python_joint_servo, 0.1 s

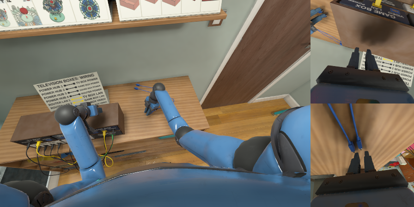R joints -12 21 72 25 -98 -99, 516 -26 40, -18 39 -91, -92 -40 1, 17. L joints 11 -1 136 13 -105 -2, 470 243 231, 51 -12 -85, 0 99 -14, 22. Torso joints 702. Base. Camera 98 -12 833, 52 -9 -85, -17 -99 0
right.servo_j([-0.214, 0.375, 1.251, 0.431, -1.711, -1.720])
right.gripper.move(0.017)
left.servo_j([0.196, -0.019, 2.374, 0.229, -1.834, -0.034])
left.gripper.move(0.022)
torso.move(0.702)
base.move(0.000, 0.000, 0.000)

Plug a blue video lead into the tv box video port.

right.servo_j([-0.227, 0.370, 1.207, 0.430, -1.654, -1.720])
left.servo_j([0.195, -0.018, 2.373, 0.228, -1.834, -0.034])
